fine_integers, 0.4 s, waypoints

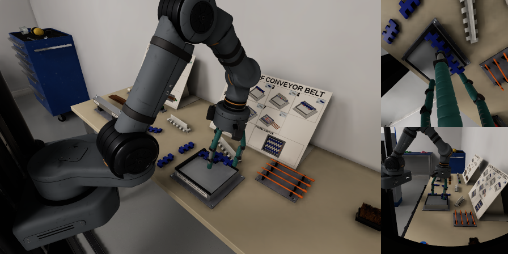R 488 25 89, -14 3 -99, 91 40 -12, 89. Base. Camera 188 -461 589, 31 78 -55, 93 -38 -1
48837,2467,8890,-16458,-25122,745,8869,0,0,0

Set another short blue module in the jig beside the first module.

49316,1457,7338,-16491,-25100,758,8664,-5,9,2
